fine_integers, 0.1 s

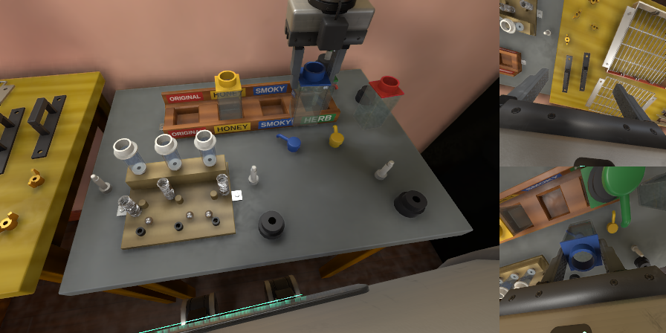R 441 -195 955, -1 0 -100, -15 -99 1, 52. L 412 372 1106, 0 0 -100, 0 100 0, 110. Base. Head -11 56. Camera 110 -14 1210, 55 -11 -83, -20 -98 0
44098,-19523,95490,31269,-2384,-158,5223,41228,37227,110619,-20,31411,19,11000,0,0,0,-1991,9790

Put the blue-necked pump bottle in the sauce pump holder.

48404,-16831,94890,31395,-1568,-3,4823,41221,37225,110633,-23,31417,2,11000,-27,-2,2,-1989,9789
